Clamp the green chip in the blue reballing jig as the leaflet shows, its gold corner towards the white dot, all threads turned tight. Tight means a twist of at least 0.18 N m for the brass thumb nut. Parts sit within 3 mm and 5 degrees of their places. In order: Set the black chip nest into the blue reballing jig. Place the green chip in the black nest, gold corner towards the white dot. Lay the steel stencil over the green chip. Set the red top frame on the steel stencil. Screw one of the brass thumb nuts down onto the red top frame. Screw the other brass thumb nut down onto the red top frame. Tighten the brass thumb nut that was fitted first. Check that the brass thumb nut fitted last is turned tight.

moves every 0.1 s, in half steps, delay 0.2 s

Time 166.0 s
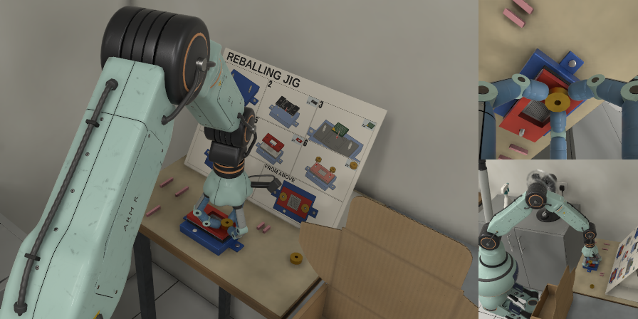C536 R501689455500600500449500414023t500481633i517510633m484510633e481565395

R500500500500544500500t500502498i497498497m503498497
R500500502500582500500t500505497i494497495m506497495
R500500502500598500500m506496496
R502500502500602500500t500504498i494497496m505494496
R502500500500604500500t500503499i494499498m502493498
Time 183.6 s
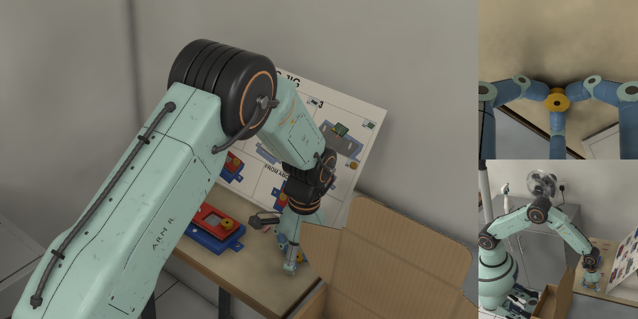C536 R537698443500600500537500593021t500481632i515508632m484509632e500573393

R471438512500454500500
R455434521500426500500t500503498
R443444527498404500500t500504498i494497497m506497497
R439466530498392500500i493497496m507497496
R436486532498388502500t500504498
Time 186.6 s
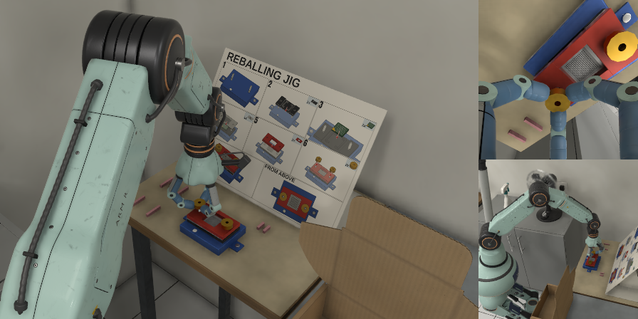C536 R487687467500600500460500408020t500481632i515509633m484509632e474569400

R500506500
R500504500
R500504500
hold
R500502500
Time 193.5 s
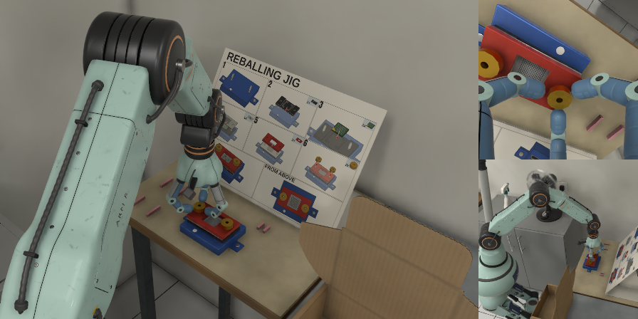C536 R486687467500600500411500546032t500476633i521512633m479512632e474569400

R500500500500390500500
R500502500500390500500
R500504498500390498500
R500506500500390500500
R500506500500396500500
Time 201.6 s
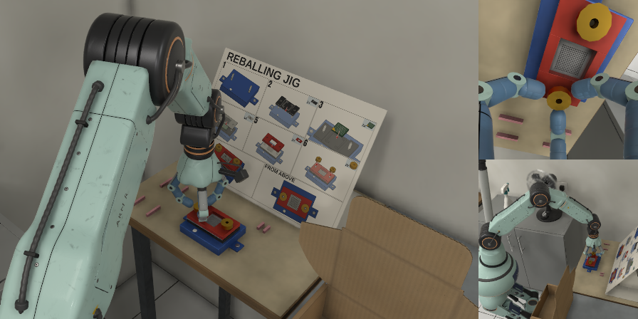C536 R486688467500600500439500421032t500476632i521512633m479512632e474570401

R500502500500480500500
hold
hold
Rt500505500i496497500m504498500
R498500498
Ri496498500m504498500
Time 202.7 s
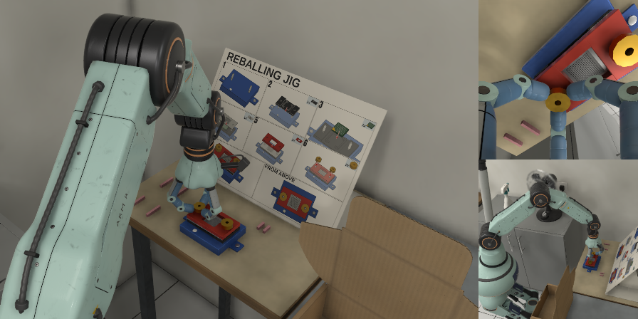C536 R486688467500600500462500407022t500480633i516509634m484509633e474570401

R500500502502598500500i492497495m507496495
R500498500500602500500
R500498502500602500500
R500498502500604500500
R502498502500604500500
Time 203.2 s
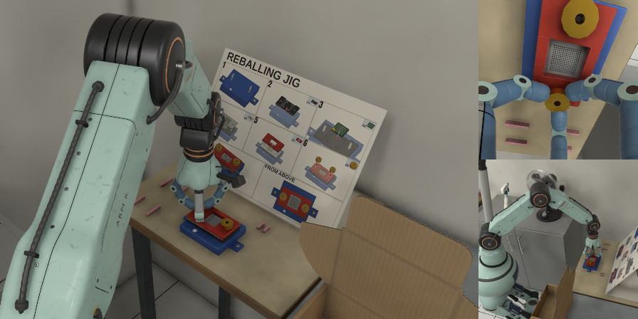C536 R486689467500600500407500463020t500482631i516508632m485510632e474570401

R502500502502604500500
R502498500502602500500
R502498500500602500500m505495497
R502498500500602500500
R502498500500602500500
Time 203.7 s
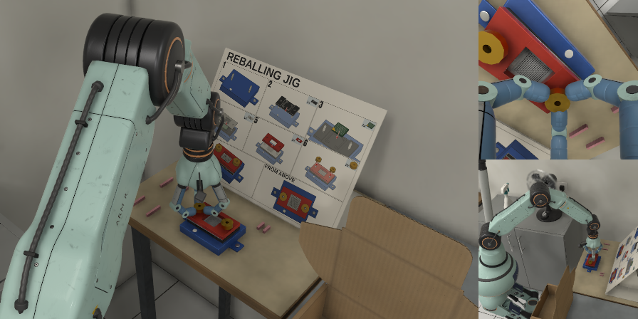C536 R486689467500600500418500557020t500482631i516508632m485510632e474570401

R502498500502602502500m506495496
R502500500502604500500
R502498498500604500500
R502498498500602500500
R502500498500602500500
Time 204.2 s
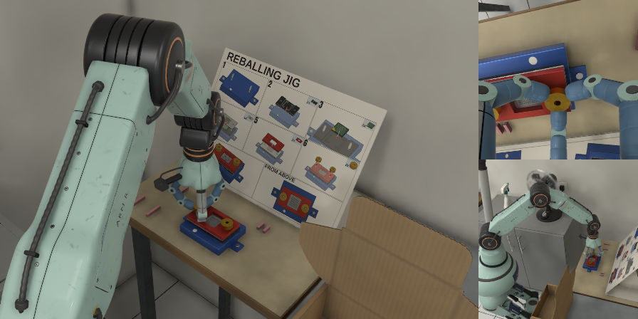C536 R486689467500600500502500600020t500481631i516508632m485509632e474570401

R500498498502602500500
R500498498502604500500
R500498498500598502500
R500498498500574502500
R500498498500548500500
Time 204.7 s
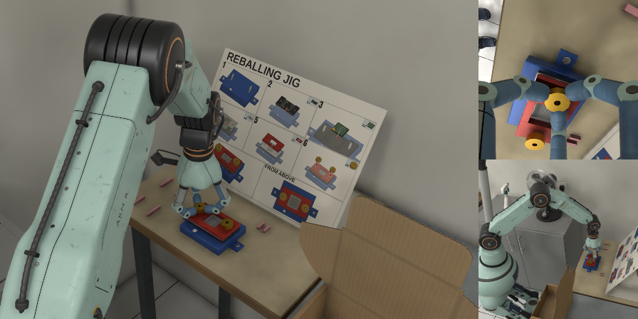C536 R486689467500600500584500554020t500481631i516508632m485509632e474570401

R500498498500536498500t500502499i494499497m505496497
R498498498500534500500t500503499i493498496m505496496
R498498498500532500500i492498496m506496496
R500500498500532500500
R498498498502534500500
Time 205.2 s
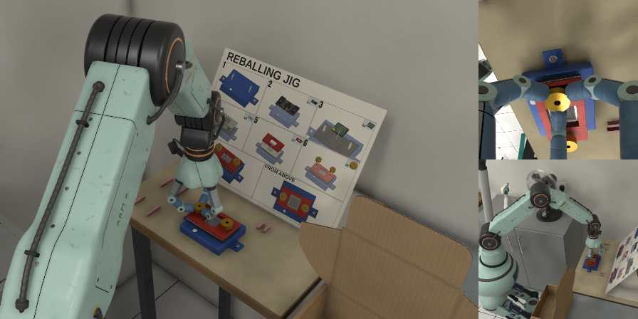C536 R486689467500600500599500513020t500481632i516508632m485509632e474570401

R498498498502534500500t500503498
R500500498500532500500
R500498500500534500500
R498498500500534500500
R498498498500538500500t500502499i493498497m505496497
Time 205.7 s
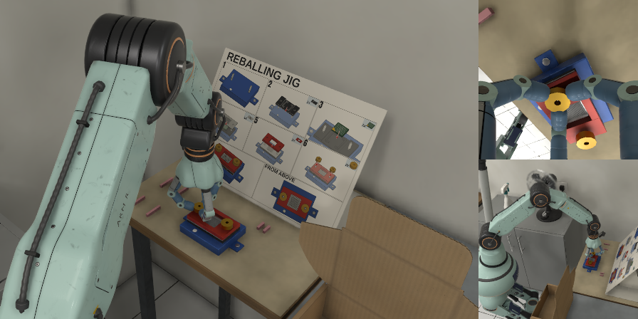C536 R486689467500600500598500480020t500481632i516508632m485510632e474570401

R498498500500562500500i494499497m504496497
R500498500500588500500i493498496
R500500500500600500500t500503498m505495496
R498500500500602500500i492497495m506495495
R498498500500602500500
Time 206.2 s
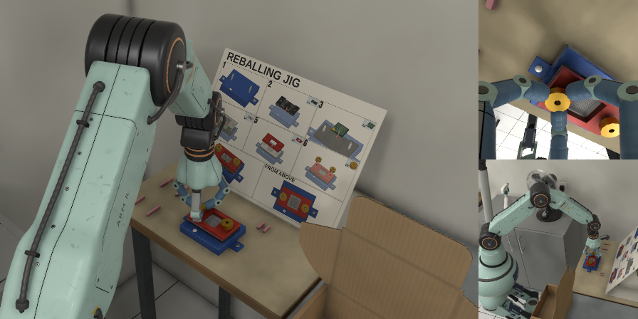C536 R486689467500600500569500428020t500481632i516508632m485509632e474570401

R498498500500596500500m506496496
R498498500500560498500
hold
R500498502500502500500i493498496
hold
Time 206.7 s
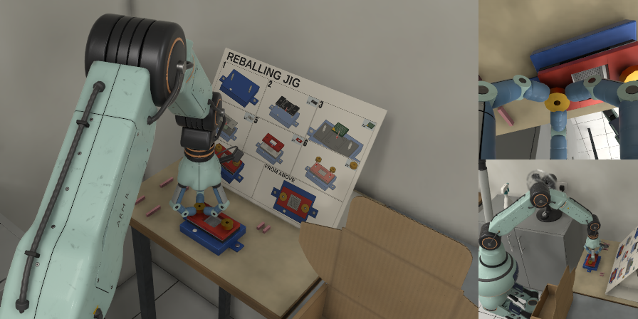C536 R486689467500600500501500400020t500481632i516508632m485509632e474570401

Rt500502499i494498497m505497497
Rt500501500i498499499m502499499
R500498500500492500500t500499500i501500500m499500500
R500496500500454500500t500497500i503502500m497501500
R500494500500412500500t500495500i503502500m496502500
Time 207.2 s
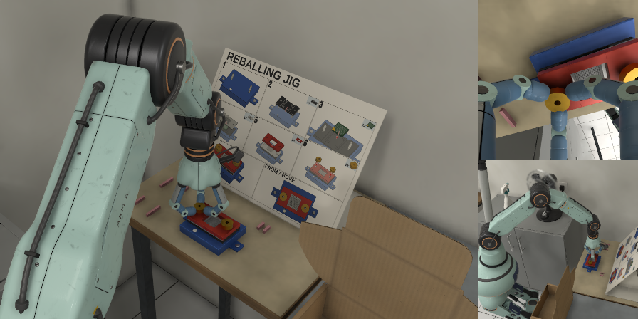C536 R486689467500600500503500400022t500481632i516508633m484510633e474570401

R498494500500394500500
R500496500500390500500t500498500i503502500
R500498500500392500500
R500498500498390500500m499500500
R500500500498390500500t500500501
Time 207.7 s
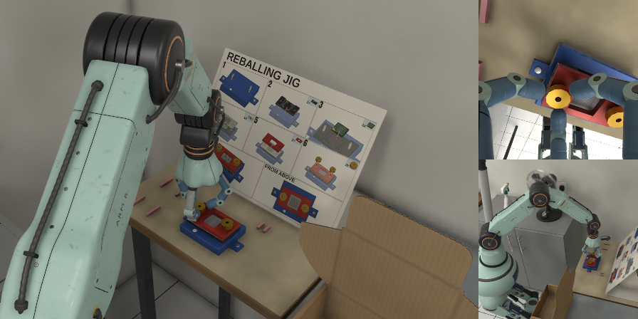C536 R486687467500600500584500445031t500476632i520511633m480512633e474569400

R500500500500392500500
R500500500500392500500
R500500500500390500500
R500500500500392500500
R500500500500392500500
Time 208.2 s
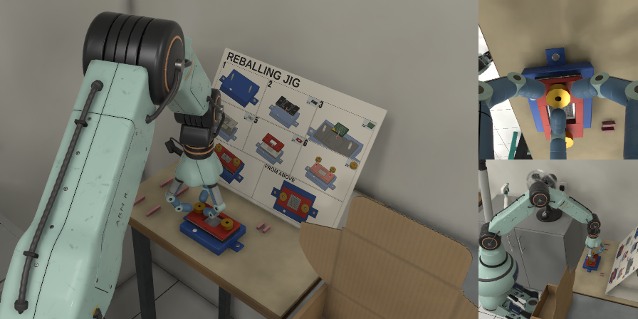C536 R486687467500600500589500546032t500476633i521511633m480512633e474569400

R500500500498390500500
R500500500498390500500
R500500500500390500500
R500500500500388500500
R500500500500392500500
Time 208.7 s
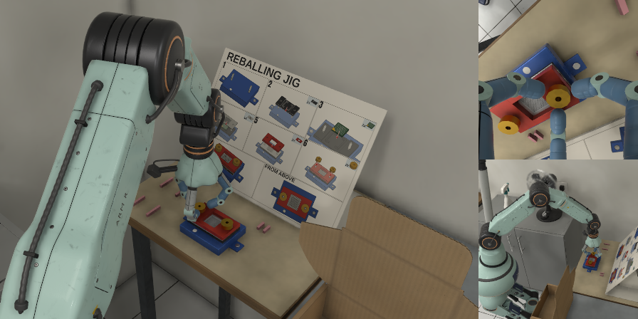C536 R486687467500600500505500600032t500476633i521511633m480512633e474569400

R500500500500392500500
R500500500498390500500
R500500500498390500500
R500500500500392500500
R500500500500390500500
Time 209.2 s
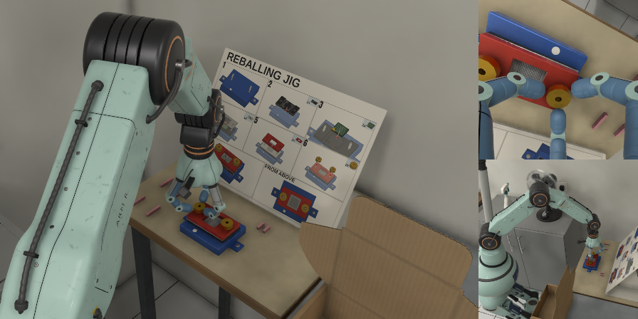C536 R486687467500600500416500554032t500476633i521511633m480512633e474569401

R500500500500390500500
R500500500500390500500
R500502500500390498500
R500504500500392498500
R500506500500390500500
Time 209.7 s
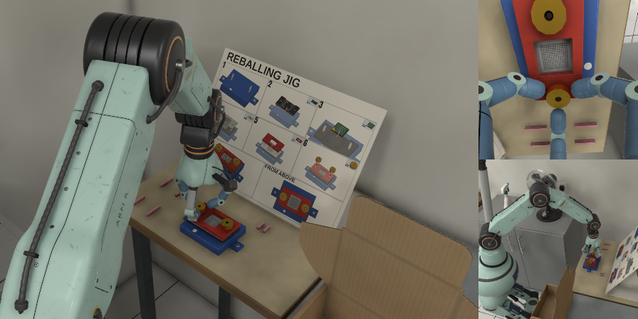C536 R486687467500600500412500453032t500476633i521511633m480512633e474569401

R500506500500396500500
R500504500500438500500
R500502500500478500500
hold
hold
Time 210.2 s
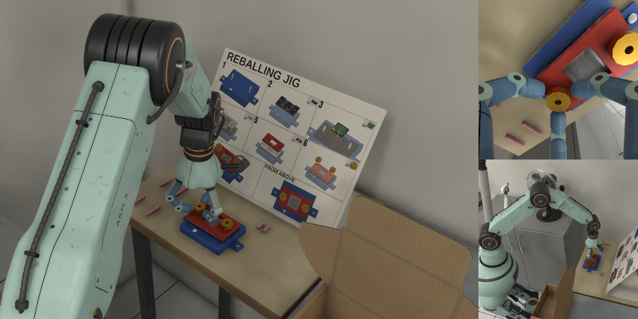C536 R486689467500600500463500407032t500476633i521511633m480512633e474570401

Rt500505500i495498500m504498500
R500500500498502500500
Rt500505500i495498500m504498500
R500500500500500500500t500504500i495497500m504497500
Rt500498500i495497500m500499500
R500500500500506500500t500500498i498499498m502499498
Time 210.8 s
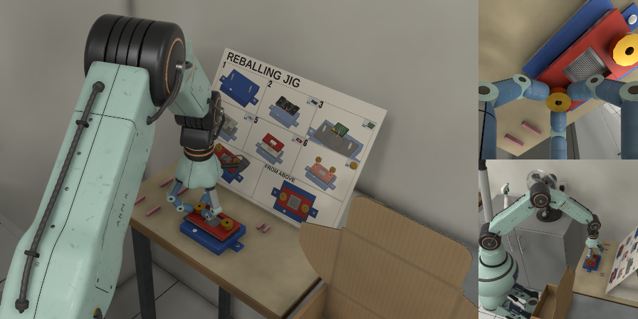C536 R486689467500600500462500407022t500481633i516509633m483510633e474570401

R500502500500544500500t500503497i496498496m505497496
R500502500500582500500i496498496m506497496
R500500500500600500500i495498497
R500498500500604500500m505496497
R500498500500602500500t500504498i494498496m506495496
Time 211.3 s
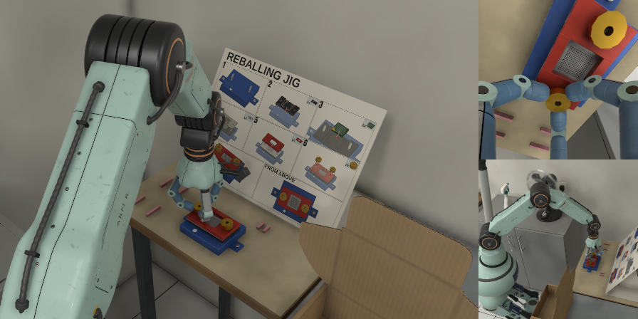C536 R486689467500600500421500438021t500481632i515508632m484510632e474570401

R500500500500602500500i493497496
R500500500500604500500
R500498500500604498500
R500498500500604498500i493498496
R502498500500604500500
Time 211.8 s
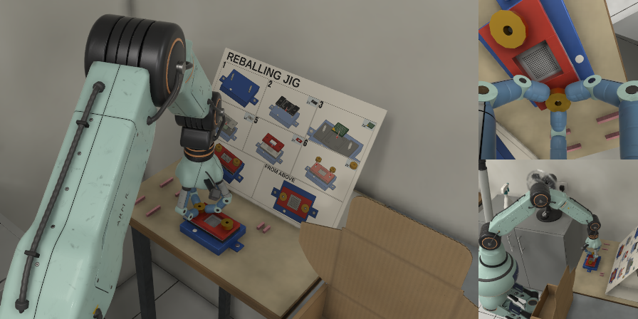C536 R486689467500600500405500531020t500482632i515508632m484509632e474570401

R502498500502604500500
R500500500502602500500
R500498500500602500500
R502498500500602500500
R502500500500602500500
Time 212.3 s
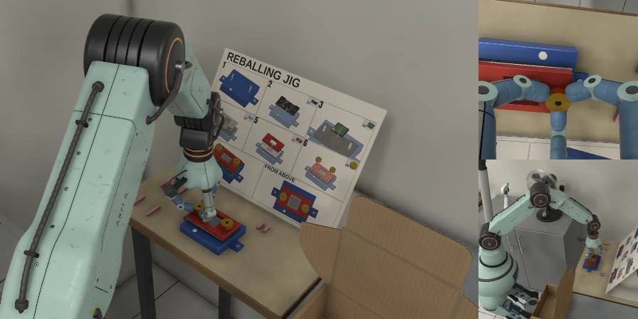C536 R486689467500600500473500596020t500482632i515508632m484509632e474570401

R502498500502602500500
R502498500502602500500
R502498500500602500500
R502498500500604500500
R500498500500604500500
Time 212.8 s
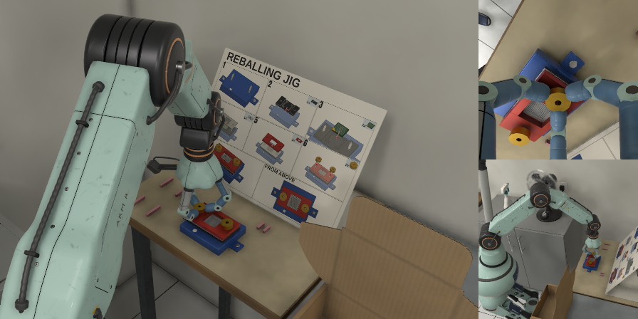C536 R486689467500600500565500576020t500481632i515508632m484509632e474570401

R500498498500602500500
R500498498500604500500
R500498498502602498500
R500498498500602498500
R500498500500602500500
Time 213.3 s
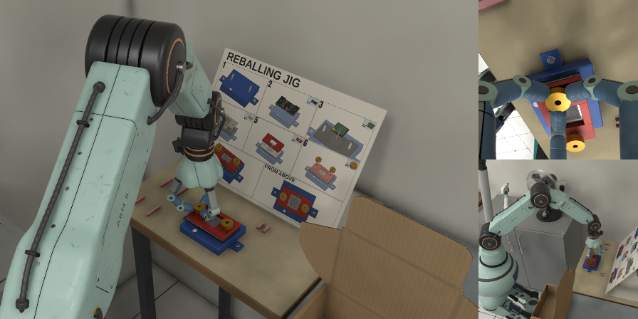C536 R486689467500600500599500487020t500481632i515508632m484509632e474570401

R500498500500602500500
R500498498500602500500
R500498500500604498500
R500498500500604498500m505495496
R500498500502596500500
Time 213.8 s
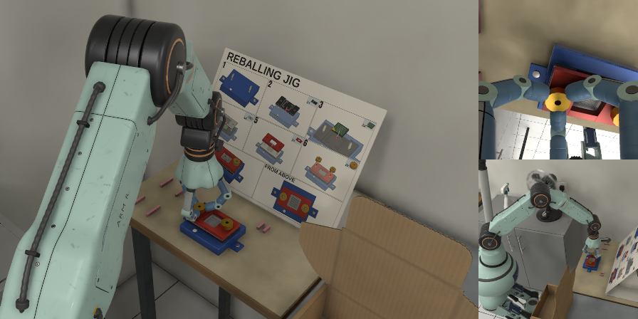C536 R486689467500600499545499411020t500481632i515508632m484509632e474570401

R500498500502560500500
hold
Rt500502499i495500497m503496497
Ri495499497
Rt500503499i494499497m504495497
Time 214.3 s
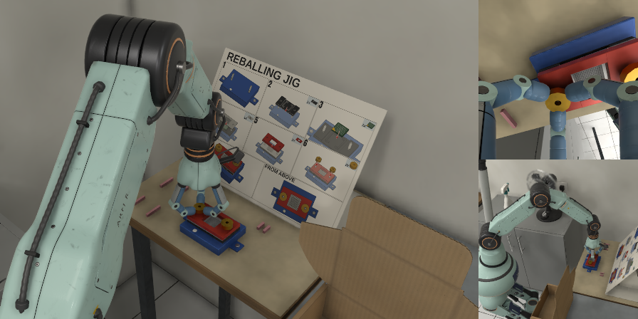C536 R486689467500600500500500400020t500481632i515508632m484509632e474570401

Ri493498496m506495496
Rt500504498
hold
R500496500
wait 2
Rt500503499i495498497m505496497
R498496500500494500500t500501499i498499499m502499499
R498494500498454500500t500499500i501501500m499500500
R500492500498412500500t500497500i503502500m497502500
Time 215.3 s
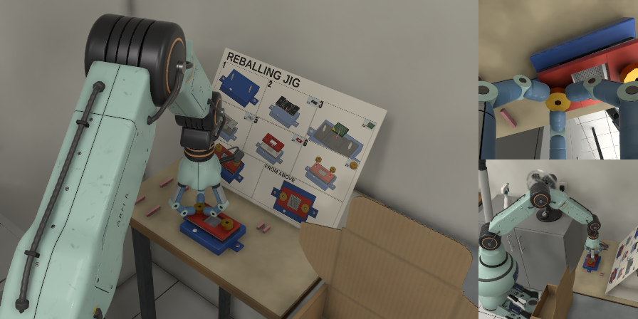C536 R486689467500600500502500400021t500481632i515508633m483509633e474570401

R500494500500396500500t500495500i504502500m496503500
R500496498500390500500t500496500
R500498498500388500500
R500498500500390502500i502501500
R500500500498392502500
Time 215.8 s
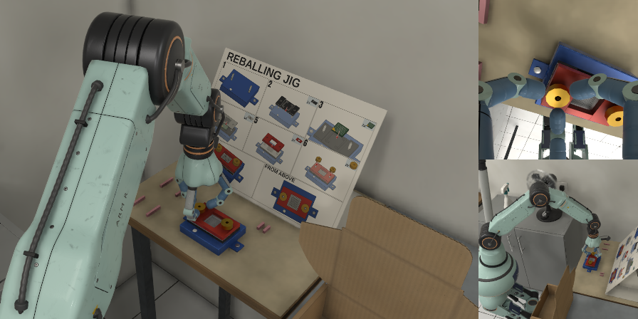C536 R486687467500600500583500445031t500476632i520511633m479511633e474569400

R500500500498390500500
R500500500500390500500
R500500500500390500500
R500500500500390500500
R500500500500390502500
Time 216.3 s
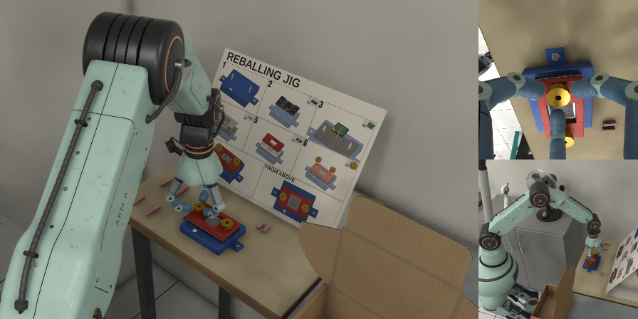C536 R486687467500600500590500544032t500476632i521512633m479511633e474569401

R500500500498390502500
R500500500500390500500
R500500500500390500500
R500500500500390500500
R500500500500390500500
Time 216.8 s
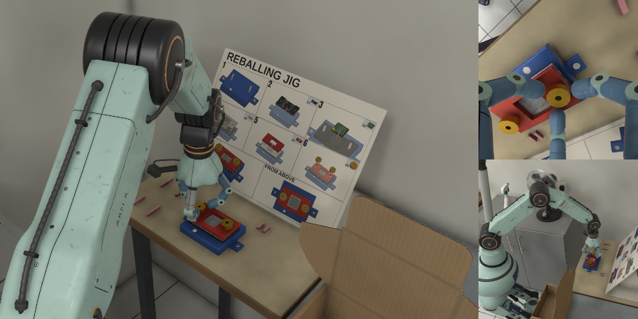C536 R486687467500600500506500600032t500476632i521512633m479511633e474569400

R500500500498390500500
R500500500498392500500
R500500500500390500500
R500500500500390500500
R500500500500392500500
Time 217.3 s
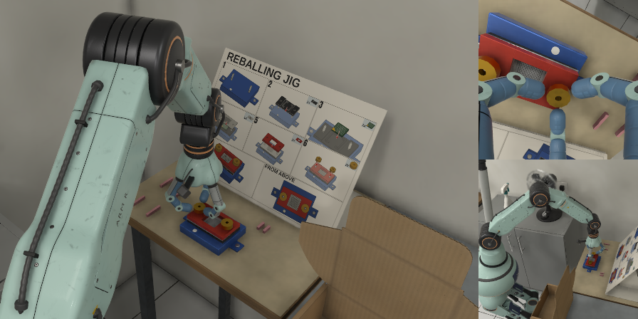C536 R486687467500600500416500554032t500476632i521512633m479511633e474569400

R500500500500390500500
R500500500498390500500
R500502500498392500500
R500504500500390500500
R500506500500390500500
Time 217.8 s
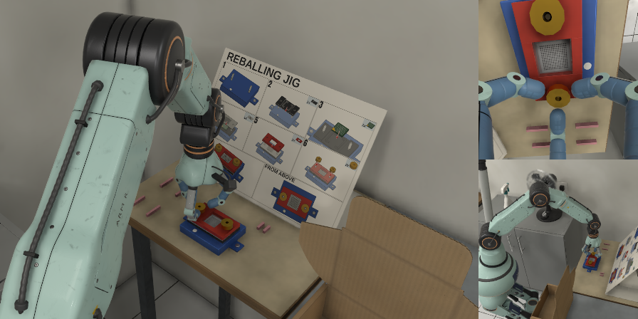C536 R486687467500600499411500454032t500476632i521512633m479511633e474569401

R500506500500398500500
R500504500500438500500
R500502500500478500500
hold
hold
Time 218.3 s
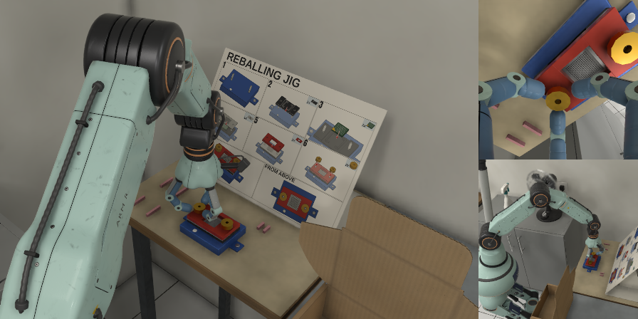C536 R486688467500600500462500407032t500476632i521512633m479511633e474570401

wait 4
R500502500
hold
hold
hold
Rt500505500i495498500m505498500
R502502500500500502500
Rt500505500i495497500m505498500
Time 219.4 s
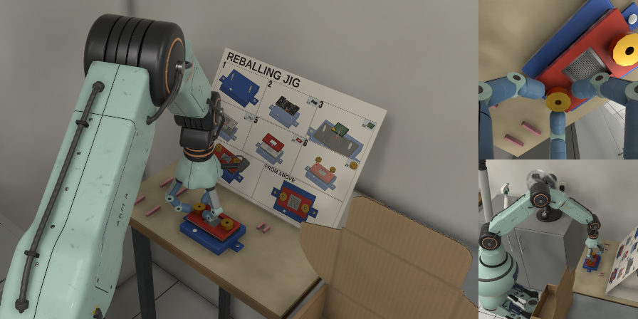C536 R486689467500600500462500408032t500476632i521512633m479511633e474570401

R500500500t500503501i495497500m505497500
Rt500503500i499499499m500500499
R500500500500508500500t500500499i497498498m503498498
R500502500500546500500t500504496i492495494m508495494
R500500500500584500500t500507494i487493491m513492491
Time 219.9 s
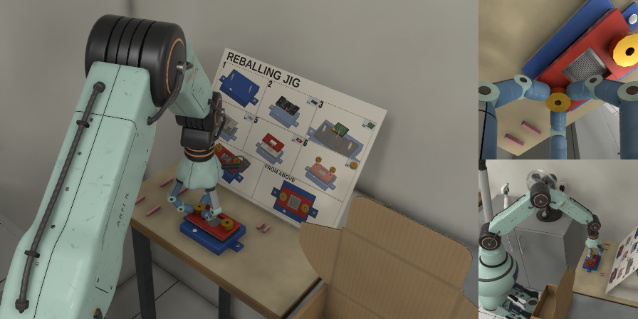C536 R486689467499600500461500408022t500482633i516509634m483510633e474570401

R500500502500600500500t500508494i486493490m514491490
R502498502500602500500t500508495i487494491m512491491
R502498500500604500500
R502498500500604500500i486495491
R502498500500604500500
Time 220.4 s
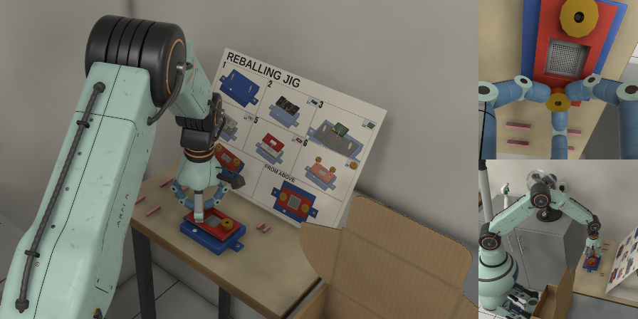C536 R486689467499600500406499466019t500483631i516507632m486510632e474570401

R500498498500604500500
R500498500500604500500i484499491m509489492
R500498502498604500500i484503492m508486492
R502498502500604500500
R502498502500606500500i483505492m506483492
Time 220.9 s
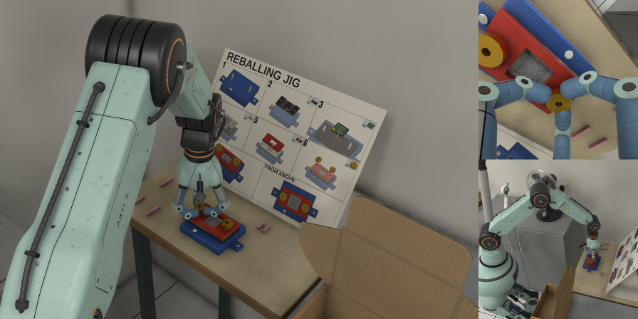C536 R486689467500600500420500560018t500484631i517501631m488514631e474570401

R502498502500606500500
R502498502500602500500i482508492m505481492
R501498504500576500500i482510493m504479491
R503502496500472500500
R505502495i487505494
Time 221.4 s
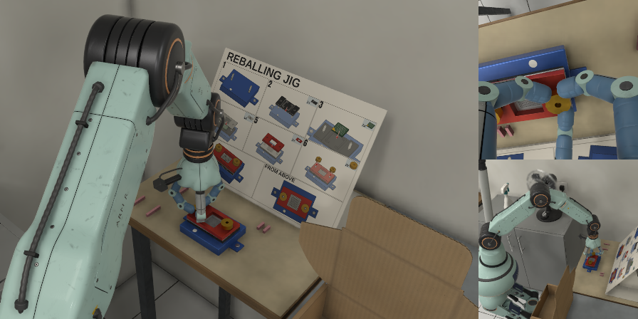C536 R485689467500600500501500600017t500482631i513504631m490515631e474570401

hold
hold
hold
R507502497500534502500i490501495
R507502497500564502500
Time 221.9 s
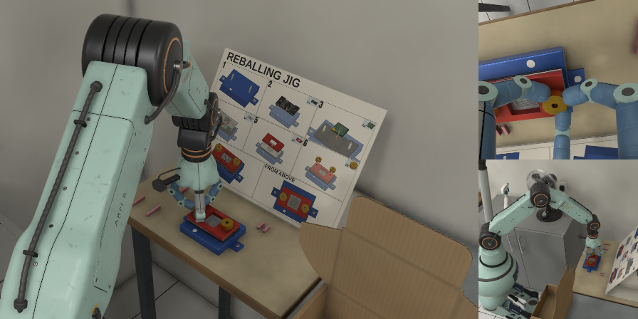C536 R485689467500600500482500598017t500482631i511508630m487513632e473570401

R509502496498546500500
R506502493498518500500i494497496
R501502494i492495496m507485492
hold
R501502494500506502500t500509494i493494495
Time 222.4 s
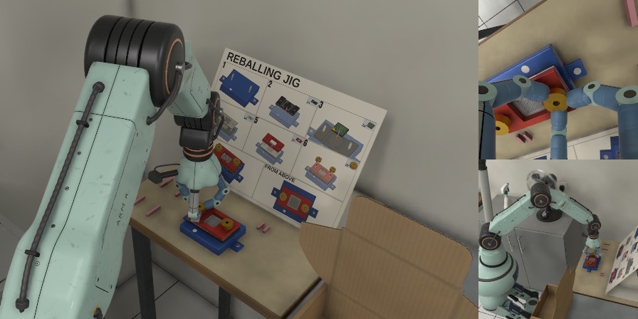C536 R486689467500600499513500599018t500481631i510512631m486509632e474570401

R501502494500534500500
R501502494500560500500
R499502494500546500500
R499502494500518500500
Rt500509495i488495493m508490492
